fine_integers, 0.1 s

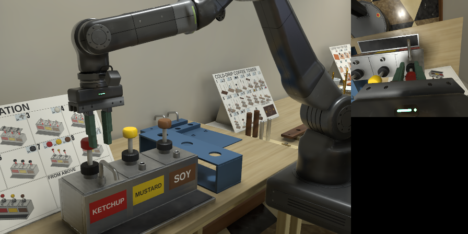R 358 538 222, -8 1 -100, 9 100 0, 26. Base. Camera -300 997 503, 66 -70 -28, -73 -69 1
35775,53771,22176,-1327,-30543,-92,2590,0,0,0

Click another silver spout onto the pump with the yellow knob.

37642,51065,25818,-3471,-30375,-160,2590,1,-3,0
